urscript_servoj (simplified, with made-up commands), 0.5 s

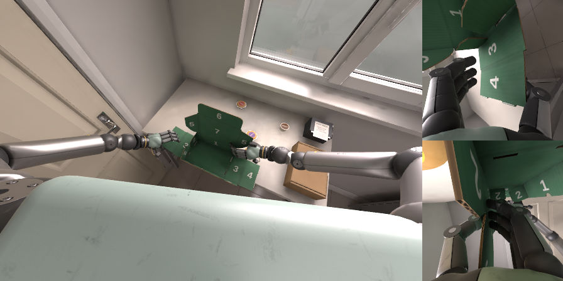R joints 63 50 -124 99 19 17 -31, 456 -65 86, 26 89 -38, -95 31 8, 0, tips 0 -18 142, 23 -3 144, 0 -3 143, -23 -3 143. L joints 40 72 -90 99 -5 14 49, 466 264 52, 41 -66 -62, -34 52 -78, 60, tips 0 40 145, 23 -38 147, 0 -37 146, -23 -38 147. Torso joints 896. Base. Head 7 61. Camera 116 8 755, 48 6 -88, 12 -99 0
right: servoj([1.0950, 0.8781, -2.1616, 1.7227, 0.3243, 0.2920, -0.5389])
right: rq_move(255)
right: set_thumb([0.000, -0.018, 0.142])
right: set_index([0.023, -0.003, 0.144])
right: set_middle([0.000, -0.003, 0.143])
right: set_ring([-0.023, -0.003, 0.143])
left: servoj([0.7001, 1.2526, -1.5685, 1.7300, -0.0888, 0.2494, 0.8556])
left: rq_move(134)
left: set_thumb([0.000, 0.040, 0.145])
left: set_index([0.023, -0.038, 0.147])
left: set_middle([0.000, -0.037, 0.146])
left: set_ring([-0.023, -0.038, 0.147])
set_torso([0.896])
set_base([0.000, 0.000, 0.0000])
set_head([0.1169, 1.0662])

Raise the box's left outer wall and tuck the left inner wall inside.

right: servoj([1.0823, 0.8619, -2.1639, 1.7012, 0.3159, 0.2933, -0.5289])
right: set_thumb([0.000, 0.005, 0.131])
right: set_index([0.023, -0.014, 0.138])
right: set_middle([0.000, -0.011, 0.139])
right: set_ring([-0.023, -0.012, 0.138])
left: servoj([0.8874, 1.1659, -1.5791, 1.5761, -0.3992, 0.6529, 0.6117])
left: set_middle([0.000, -0.038, 0.146])
set_torso([0.895])
set_base([0.000, 0.000, -0.0002])
